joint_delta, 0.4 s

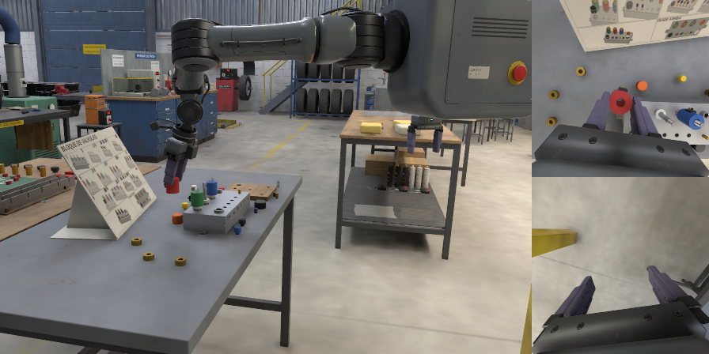R joints 101 43 -116 93 -71 7 139, 518 -289 205, 0 0 -100, 0 100 0, 94. L joints 82 80 -98 91 -66 -17 -28, 447 595 164, 18 23 -96, 80 -60 0, 38. Torso joints 538. Base. Camera -891 730 485, 93 -29 -23, -29 -96 2

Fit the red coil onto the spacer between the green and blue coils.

L562348494469380493732495 B500500500
